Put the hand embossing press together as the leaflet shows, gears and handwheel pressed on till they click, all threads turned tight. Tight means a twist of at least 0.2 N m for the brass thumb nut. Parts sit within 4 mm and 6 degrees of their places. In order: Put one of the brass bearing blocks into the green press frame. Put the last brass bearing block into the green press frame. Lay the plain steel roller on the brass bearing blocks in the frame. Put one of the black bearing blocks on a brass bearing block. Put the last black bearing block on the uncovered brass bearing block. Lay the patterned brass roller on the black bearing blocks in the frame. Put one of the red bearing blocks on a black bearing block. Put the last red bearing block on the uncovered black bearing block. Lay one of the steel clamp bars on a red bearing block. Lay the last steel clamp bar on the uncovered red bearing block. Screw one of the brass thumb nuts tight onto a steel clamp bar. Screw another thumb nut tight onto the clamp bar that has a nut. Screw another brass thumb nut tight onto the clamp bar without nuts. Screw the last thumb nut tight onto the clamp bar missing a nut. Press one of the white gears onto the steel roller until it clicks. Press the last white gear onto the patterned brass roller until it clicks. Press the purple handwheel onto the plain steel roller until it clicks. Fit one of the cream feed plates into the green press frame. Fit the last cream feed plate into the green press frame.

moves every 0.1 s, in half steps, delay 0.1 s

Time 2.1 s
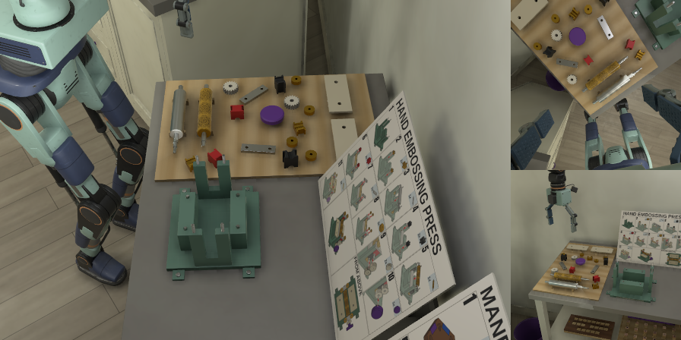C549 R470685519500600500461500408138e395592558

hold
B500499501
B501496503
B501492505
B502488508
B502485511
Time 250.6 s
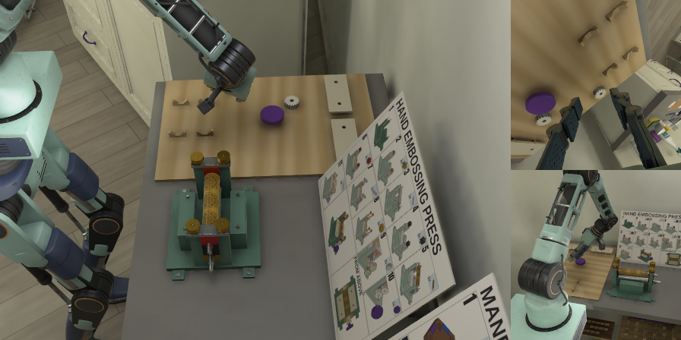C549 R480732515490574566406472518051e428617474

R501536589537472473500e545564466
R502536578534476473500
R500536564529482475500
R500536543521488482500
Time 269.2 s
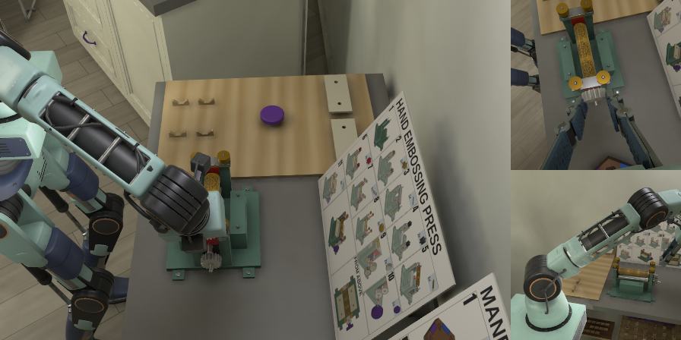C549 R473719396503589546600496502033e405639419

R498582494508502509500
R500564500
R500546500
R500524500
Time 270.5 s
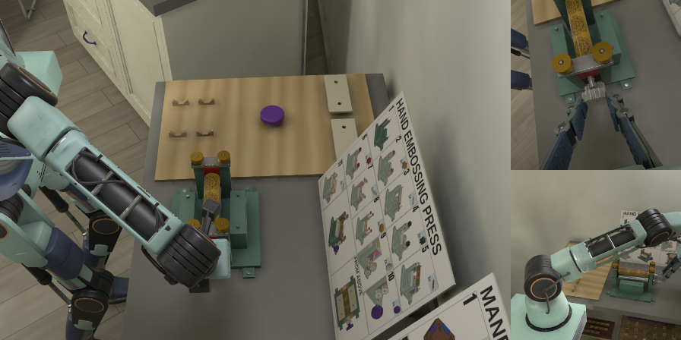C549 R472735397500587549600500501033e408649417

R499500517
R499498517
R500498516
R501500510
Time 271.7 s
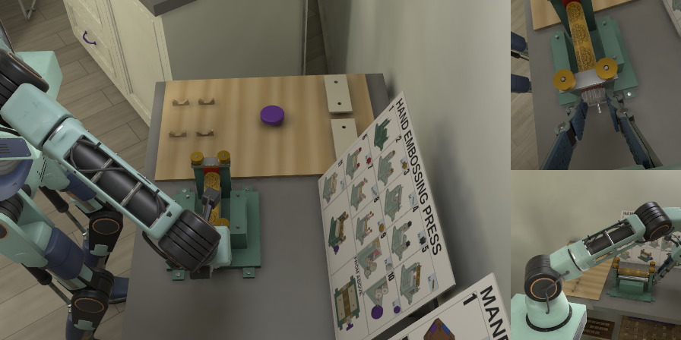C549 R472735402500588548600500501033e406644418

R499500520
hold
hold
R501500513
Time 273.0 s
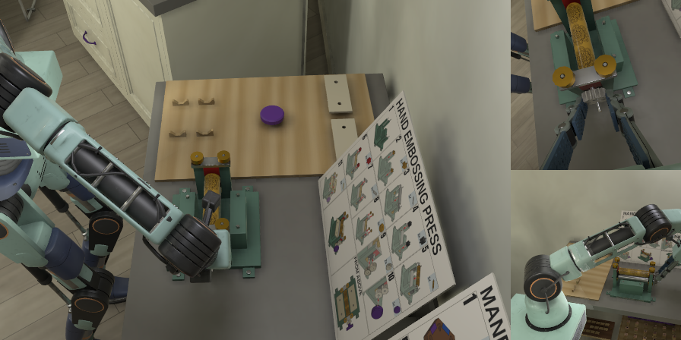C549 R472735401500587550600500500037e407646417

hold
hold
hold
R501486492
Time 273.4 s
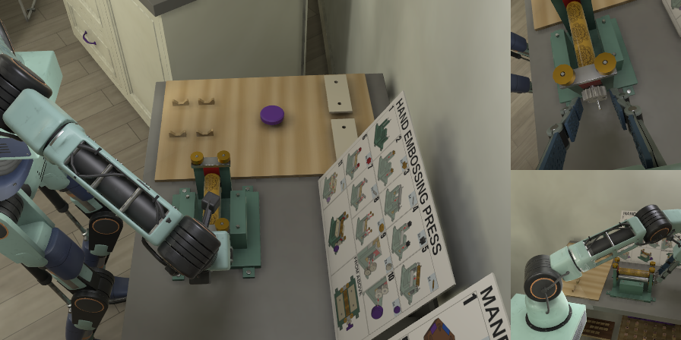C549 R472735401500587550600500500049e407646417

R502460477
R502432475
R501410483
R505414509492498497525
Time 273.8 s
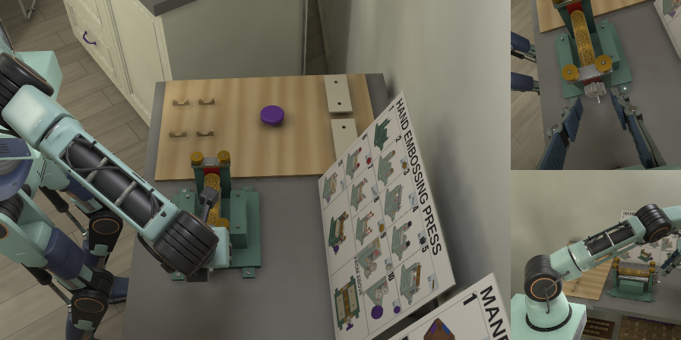C549 R473721396500587549600500500049e407645418

R513442545482494492500
R518464572475494487500
R523484587470494484500
R525498598467492484500
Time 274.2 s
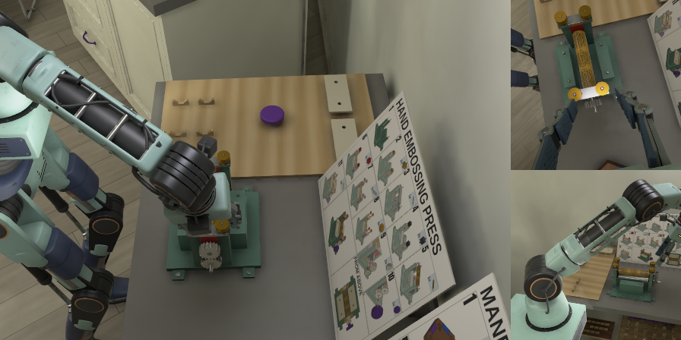C549 R477712409506594533599491505074e400621429

R526506605466490485500
R524508604467490486500
R526506605466490485500
R527506607464492486500
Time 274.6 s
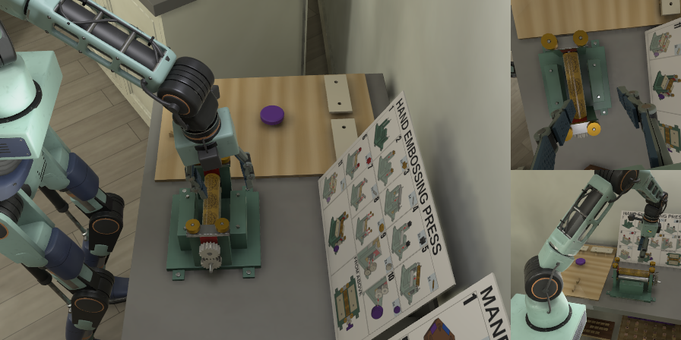C549 R483713432516598508597483516074e397604448

R527506607465492488500
R527506601465492488500
R527508601464490489500
R526510602464492489500
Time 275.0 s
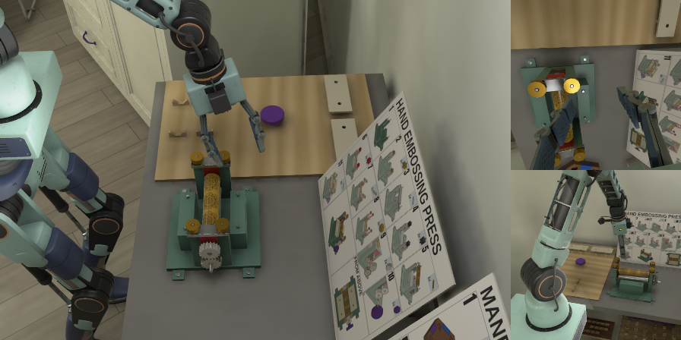C549 R489715455525595483594480528074e400597470

R526518602464492492500e537504582
R526524600464492492500
R526534597462492490500
R527538598462492490500
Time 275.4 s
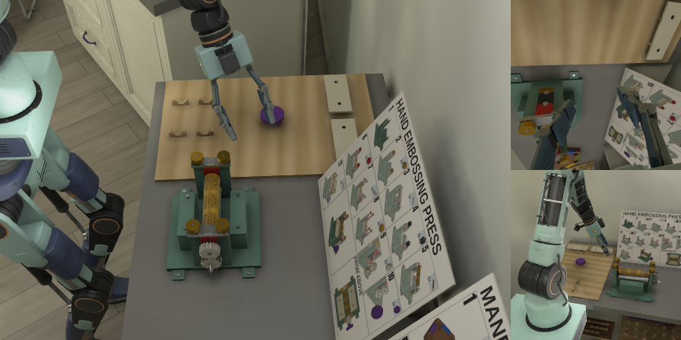C549 R494720477532586459591484538074e410600488

R526540597462494490500
R526544594462494490500
R525546595462492493500
R524546591464494495500
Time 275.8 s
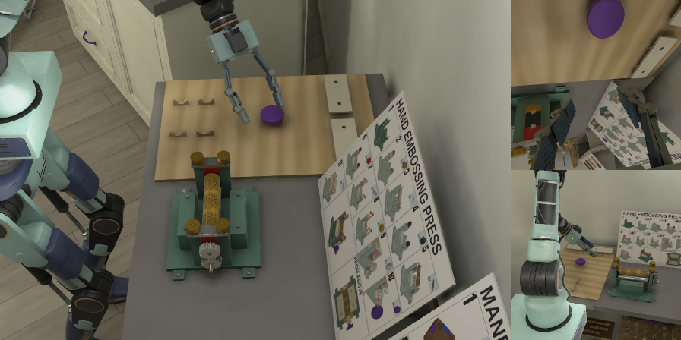C549 R500730498539569439588491547074e425615509

R520542578468496494500
R517542565472496495500
R511538543478496496500
R505534524485496498500
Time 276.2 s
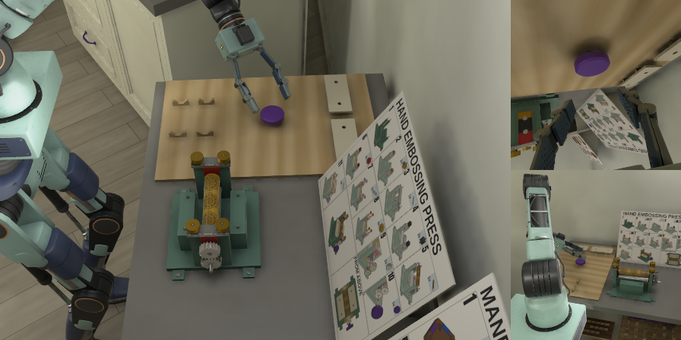C549 R504739512543553426587499550074e433634527

R504518510493498498500
R501506502
hold
hold
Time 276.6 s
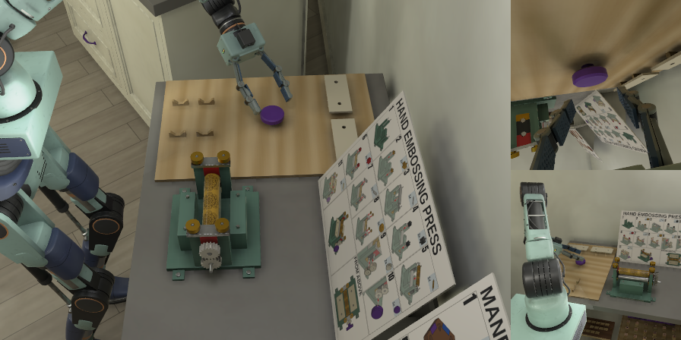C549 R505741513544550425586500550074e433637530

R500512503
R500524503
R500532503
R500532500e513526502
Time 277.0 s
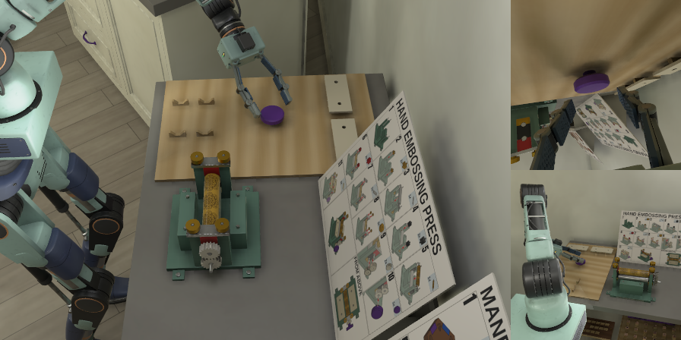C549 R505745514544550425587500550074e435641531

R500530500
R500522500
R500514500
R500508500
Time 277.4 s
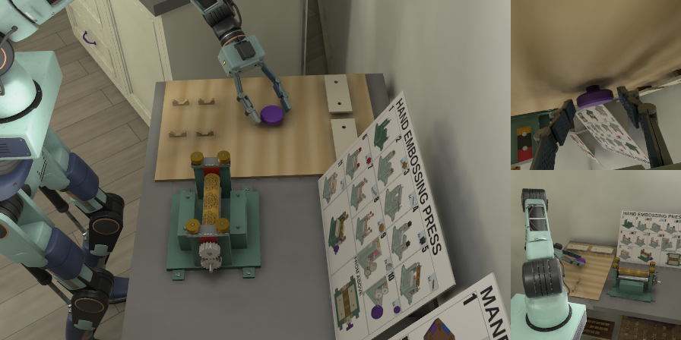C549 R504751514544550425586500550074e436645531

hold
hold
R500500500500500500472
hold
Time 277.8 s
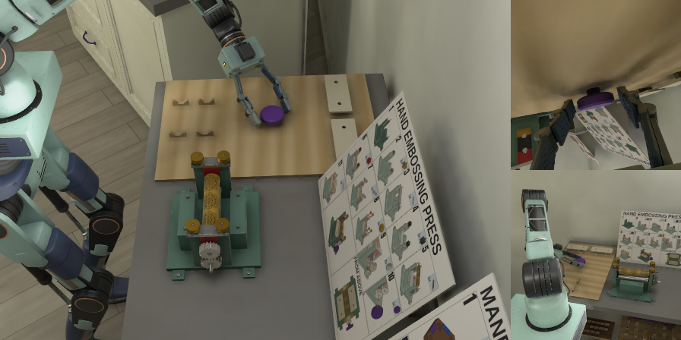C549 R504751514544550425586500550071e436645531

hold
hold
hold
hold
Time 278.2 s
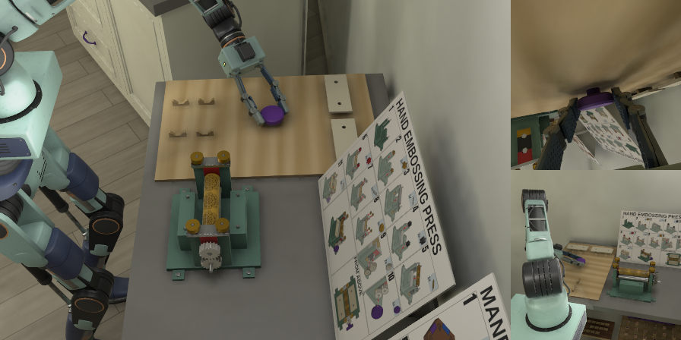C549 R504751514544550425586500550055e436645531

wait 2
R499472493504500502500
R494442481513500502500
R489426457521502503500
R483426435528504505500
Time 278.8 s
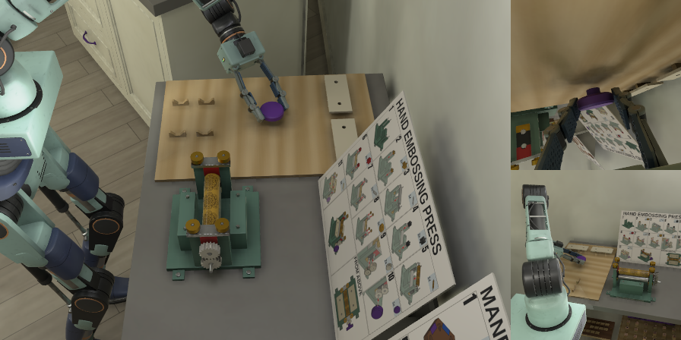C549 R504743511544555429586497550055e433631524

R481432421532506506500
R477436413532506506500
R477438413531506505500
R477438413531506505500
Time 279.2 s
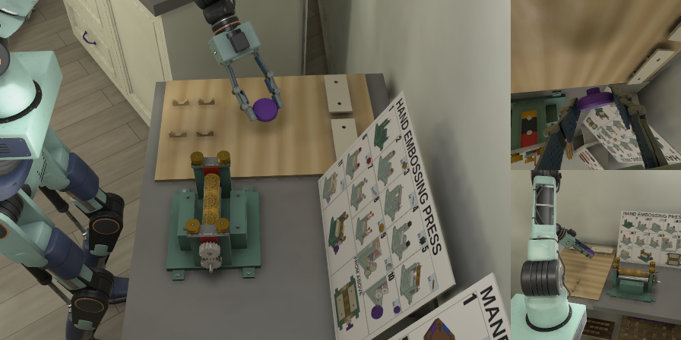C549 R499729493539572442588489546055e421609503

R479438415532506506500
R479440412531508508500
R479442409531508508500
R479450409531506508500
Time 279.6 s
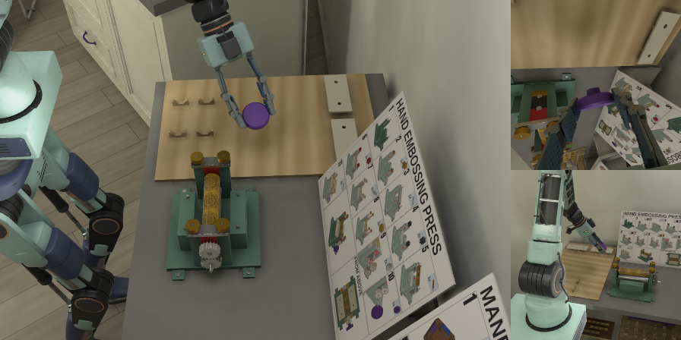C549 R494715474533585459591483538055e404597486

R478460405531506508500
R476472399531506508500
R476486396531508508500
R474496395530508511500
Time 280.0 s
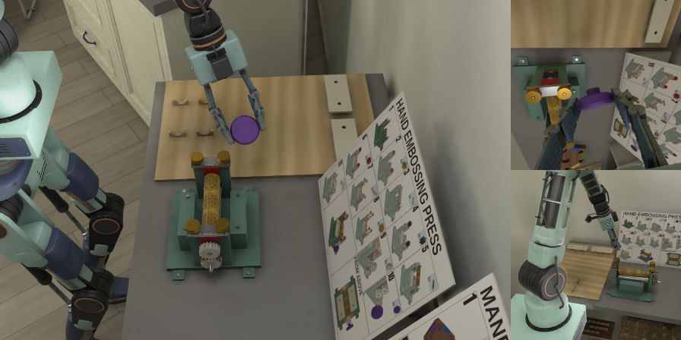C549 R489707453527594479593480529055e395595472

R474500395529506512500
R474500395529506509500e497528412
R473500393529508509500e499538408
R472500392530508511500
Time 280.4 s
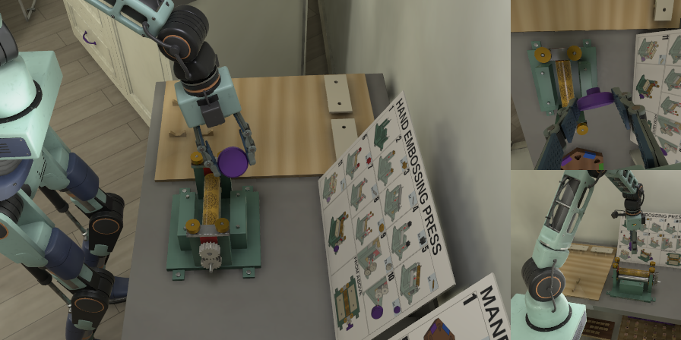C549 R483707430519598500596481520055e395601453

R473500393529506512500
R476502396528506510500
R476504396527508513500
R477514403527508513500
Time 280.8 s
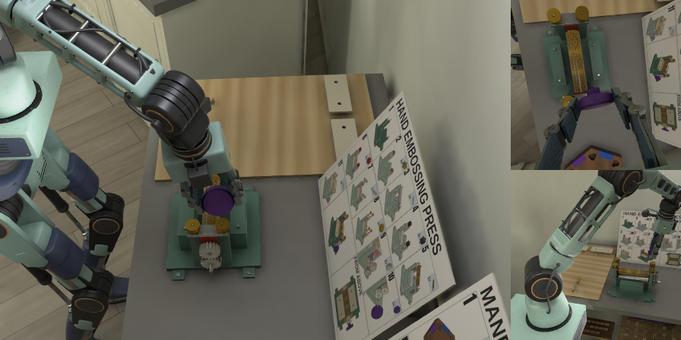C549 R477707407511597522598486511055e399616434

R482550425527508513500
R488586452526508514500
R495604473526506514500
R497606481525506513500
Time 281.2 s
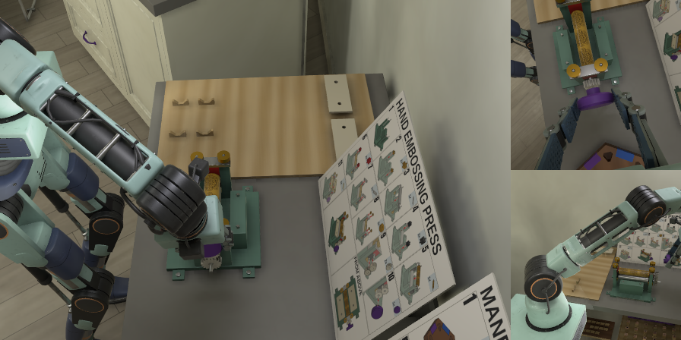C549 R473719392503591542600495503055e408643419

R496596490514504507500
R499582498503502503500
R500562500
R502544499
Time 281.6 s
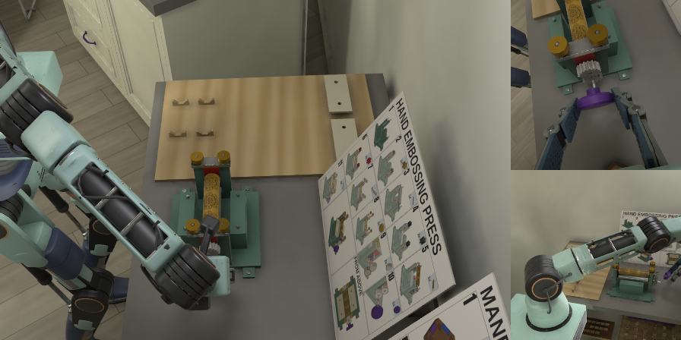C549 R472740391500586550600500500055e412660416

R502522499
hold
hold
hold
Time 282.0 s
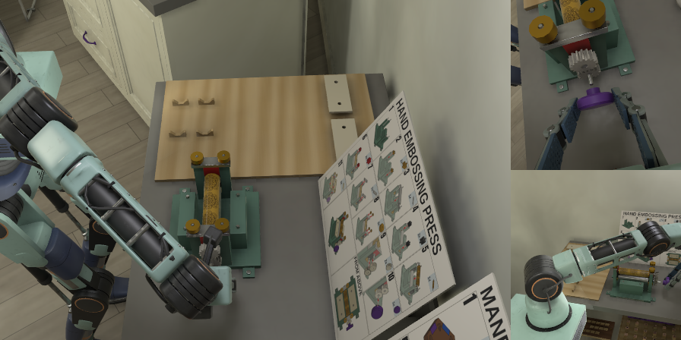C549 R473744390500587550600500500055e413661416

R498500504
R499500508
R501498510
R501498507
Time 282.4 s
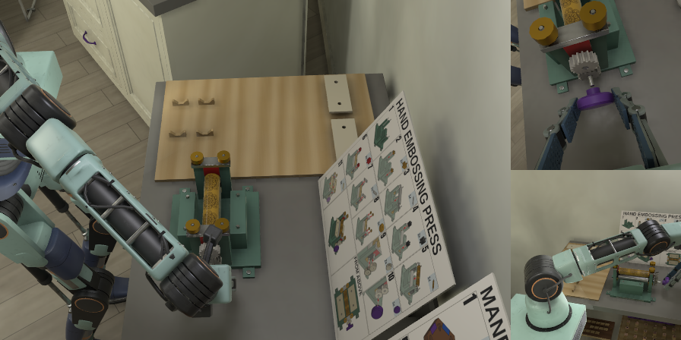C549 R472744392500587550600500500055e412659416

R501500513
R500500521
R500500521
R499498517
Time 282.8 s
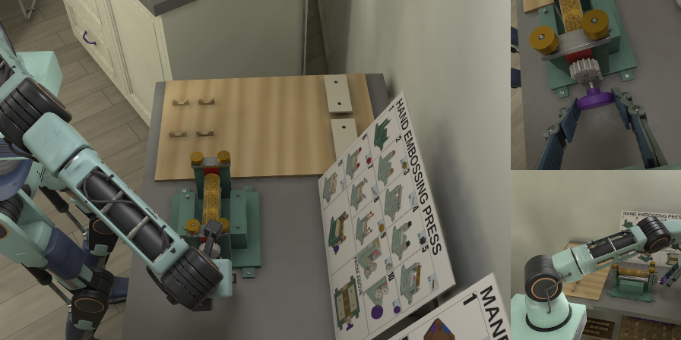C549 R473744395500587550600500500055e411655417

R499500508500498500500
hold
hold
R499500508
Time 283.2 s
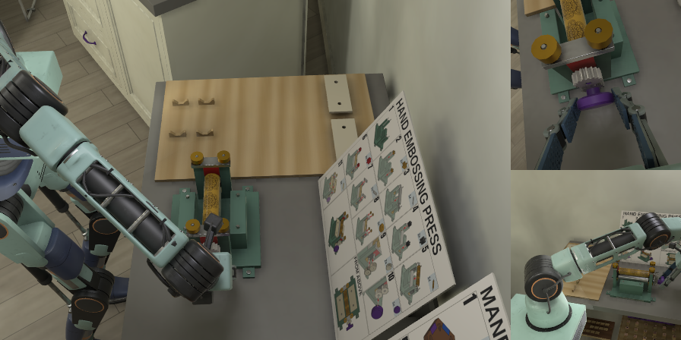C549 R473744397499587549600500501055e411654417

R499500514
R500498516
R500498516
R500500518
